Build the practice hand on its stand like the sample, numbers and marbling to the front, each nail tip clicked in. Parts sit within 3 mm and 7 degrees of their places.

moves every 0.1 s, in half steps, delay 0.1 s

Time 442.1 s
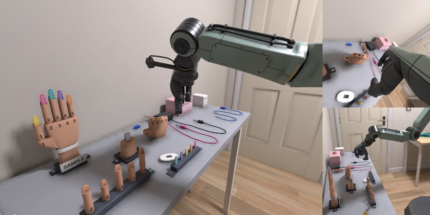C518 R514550385500600500508500600030t521522628i522590630m508553590r487548580e592505317

hold
hold
B503500497
B512500488
B524499477
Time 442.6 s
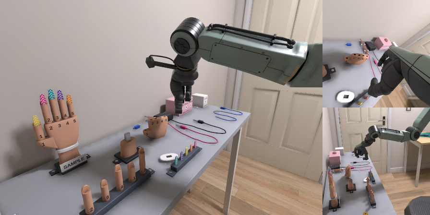C518 R514549385500600500508500600030t521522628i522590630m508553590r487548580e592505318

R498504509 B535499465
B544498458
B550498451
B554497448
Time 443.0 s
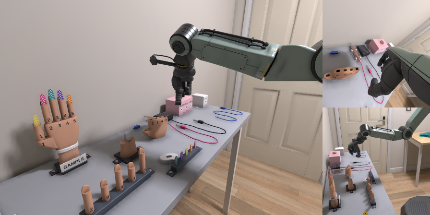C518 R518550412500600500518500598030t521522628i522590630m508553590r487548580e589505337

R503498500 B555497447
B554497449
B550498454
B544498460
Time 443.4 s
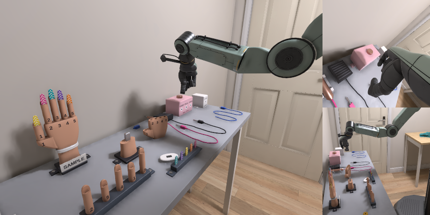C518 R531550455500600500533500594030t521522628i522590630m508553590r487548580e589505369

B534499467
B523499477
B512499489
R498496493
